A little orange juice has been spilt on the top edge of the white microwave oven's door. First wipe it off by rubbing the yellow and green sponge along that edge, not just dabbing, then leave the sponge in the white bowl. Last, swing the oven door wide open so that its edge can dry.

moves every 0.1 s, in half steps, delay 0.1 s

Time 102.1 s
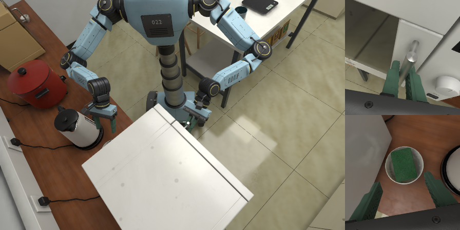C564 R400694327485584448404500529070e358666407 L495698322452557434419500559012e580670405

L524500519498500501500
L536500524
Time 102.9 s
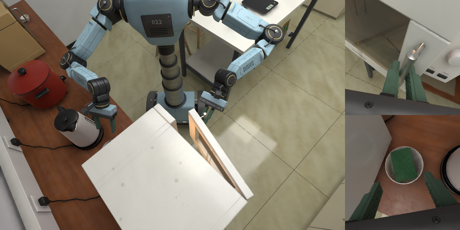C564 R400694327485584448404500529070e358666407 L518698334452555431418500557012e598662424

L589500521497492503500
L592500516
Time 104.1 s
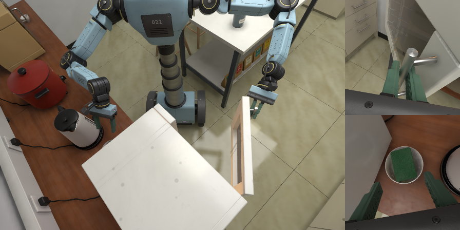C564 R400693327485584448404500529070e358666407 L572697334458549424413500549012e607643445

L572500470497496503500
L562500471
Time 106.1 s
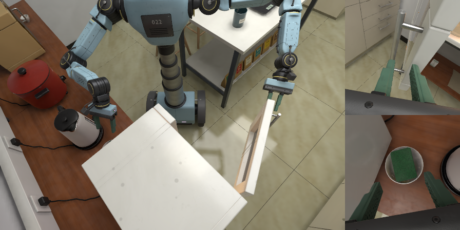C564 R400694327485584448404500529070e358666407 L587698347475551418404500529026e608631456

L425506532511474498500
L425506520509474498500
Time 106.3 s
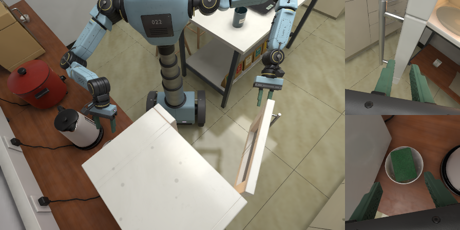C564 R400694327485584448404500529070e358666407 L581698350481554418402500522026e608631457

L435504495507478499500
L456502464504482499500
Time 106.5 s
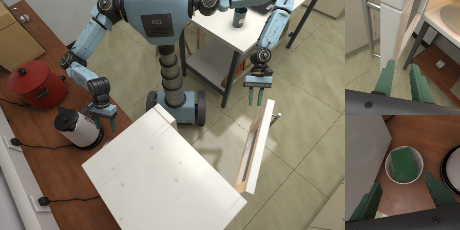C564 R400694327485584448404500529070e358666407 L572699352489556418401500513026e608632457

L476502444502486499500
L490500440500490500500
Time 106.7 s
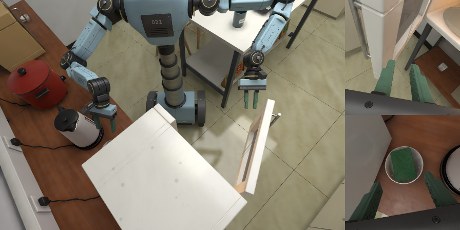C564 R400694327485584448404500529070e358666407 L568699346495557418400500506026e608637452

L510498450500492500500
L530498467
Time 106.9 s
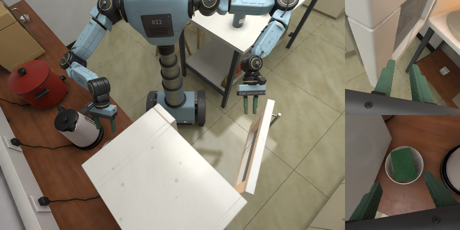C564 R400694327485584448404500529070e358666407 L569699339498557418400500502026e607643444

L544500478500498500500
L551498480500496500500
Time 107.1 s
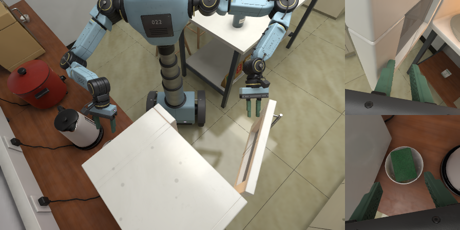C564 R400694327485584448404500529070e358666407 L572699337499557418400500502026e607643444

L559498476500496500500
L567500471500496500500
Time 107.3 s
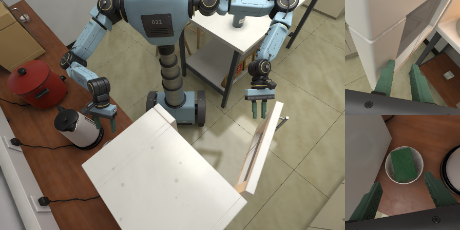C564 R400694327485584448404500529070e358666407 L580699334500558418400500500026e607643444

L575500465500494500500
L576500459500494500500
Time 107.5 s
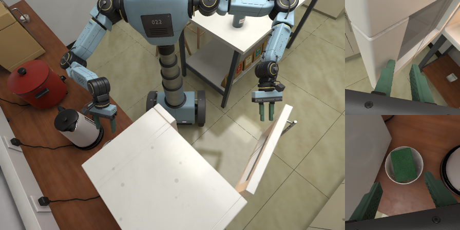C564 R400694327485584448404500529070e358666407 L586699331501558418400500498026e607643444

L570498456500494500500
L561498458
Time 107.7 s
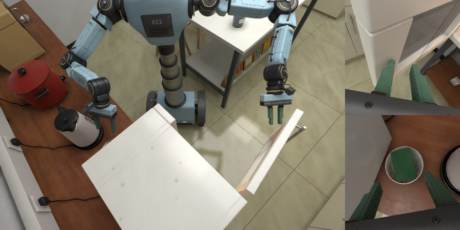C564 R400694327485584448404500529070e358666407 L594699326503558418400500496026e607644442

L550500463499496498500
L539500469499496498500
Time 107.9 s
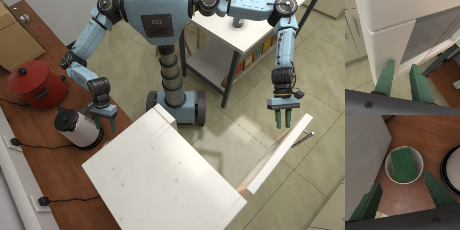C564 R400694327485584448404500529070e358666407 L600699322504558418400500495026e606646439

L532500473500496500500
L527498477
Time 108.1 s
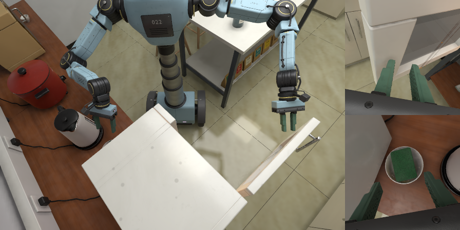C564 R400694327485584448404500529070e358666407 L604699318505557418400500493026e605648436

L523500480500498500500
L518500482
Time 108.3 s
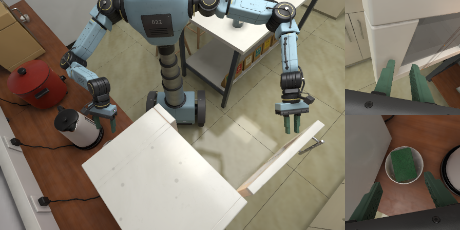C564 R400694327485584448404500529070e358666407 L608699315506558418400500493026e604650433

L512500487500498500500
L506500495
